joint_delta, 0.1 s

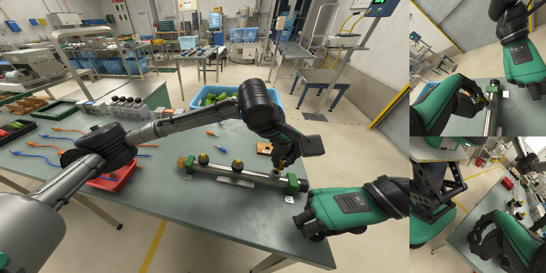R joints 125 82 -123 132 117 -59 -62, 336 -183 37, -1 -1 -100, -17 99 -1, 29, tips 15 25 124, 24 69 125, 6 69 125, -10 43 56, -22 42 51. L joints 85 22 -68 110 63 -75 28, 455 -98 120, -2 -3 -100, -58 81 -2, 5, tips 15 -37 124, 24 -58 125, 6 -55 125, -10 -43 56, -22 -42 51. Torso joints 174. Base. Head 15 29. Camera 182 23 425, 72 23 -65, 25 -97 -6

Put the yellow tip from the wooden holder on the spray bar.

R500500500500500500500485t501521494i499489497m501491497r500500500l500500500 L489507506486539524419495t500491497i499506498m500504498r500500500l501501501 B500500500 E500500
